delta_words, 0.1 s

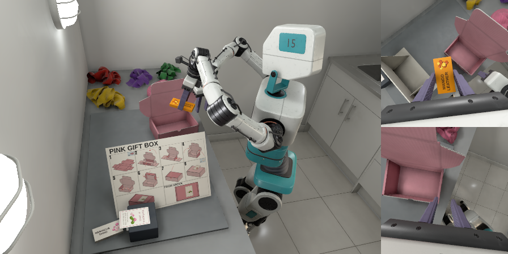R 112 878 1247, -7 98 17, 91 -1 42, 41. L 6 731 1073, -25 97 7, 28 0 96, 55. Base. Camera 1932, 4 63 78, 100 -6 0

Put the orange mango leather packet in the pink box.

R left 24 down 40 away 12 cw 1 L right 0 close 2
